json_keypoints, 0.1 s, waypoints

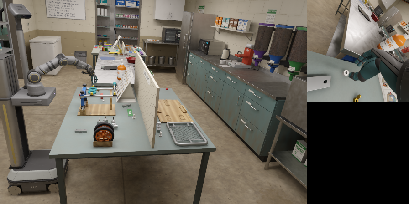R 512 397 67, 1 0 -100, 49 87 0, 31, tips 12 17 105, 17 61 106, 3 61 106. Base. Camera 714 -1930 831, 18 91 -38, 98 -16 8
{"arm": {"points": [511.0, 396.8, 186.6, 499.1, 374.3, 66.6, 524.2, 419.0, 66.6], "thumb": [12.3, 17.3, 104.7], "index": [17.5, 61.3, 105.9], "middle": [3.5, 61.3, 105.9]}, "base": [0.0, 0.0, 0.000]}

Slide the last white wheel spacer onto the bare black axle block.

{"arm": {"points": [513.3, 395.1, 141.6, 501.0, 372.7, 21.5, 526.6, 417.3, 21.6], "thumb": [12.5, 16.8, 104.7], "index": [17.4, 61.3, 105.9], "middle": [3.5, 61.4, 105.8]}, "base": [0.3, 0.9, -0.001]}
